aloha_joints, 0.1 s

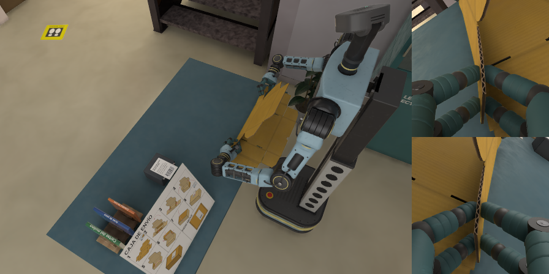R joints 2 30 -9 74 99 -83 -45, 395 -182 831, 1 92 -39, 87 18 47, 0, tips 19 -7 129, 19 6 128, -19 5 128, -19 -8 129. L joints 1 26 -3 74 94 -87 -46, 393 192 830, 2 -92 -39, -87 18 -47, 0, tips 18 7 129, 19 -6 128, -19 -5 128, -19 8 129. Torso joints 777. Base. Camera 108 932 2121, 29 -46 -84, -88 -48 -4
[0.015, 0.461, -0.048, 1.287, 1.644, -1.527, -0.799, 0.00, 0.018, 0.007, 0.129, 0.019, -0.006, 0.128, -0.019, -0.005, 0.128, -0.019, 0.008, 0.129, 0.031, 0.524, -0.159, 1.296, 1.733, -1.449, -0.793, 0.00, 0.019, -0.007, 0.129, 0.019, 0.006, 0.128, -0.019, 0.005, 0.128, -0.019, -0.008, 0.129, 0.777, 0.000, 0.000, 0.000]

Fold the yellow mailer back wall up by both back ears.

[-0.026, 0.435, -0.005, 1.287, 1.682, -1.482, -0.635, 0.00, 0.018, -0.007, 0.121, 0.019, 0.012, 0.118, -0.019, 0.016, 0.115, -0.019, -0.020, 0.110, -0.007, 0.500, -0.122, 1.284, 1.781, -1.408, -0.642, 0.00, 0.018, 0.005, 0.122, 0.019, -0.012, 0.118, -0.018, -0.015, 0.116, -0.019, 0.022, 0.106, 0.777, 0.000, 0.000, 0.000]
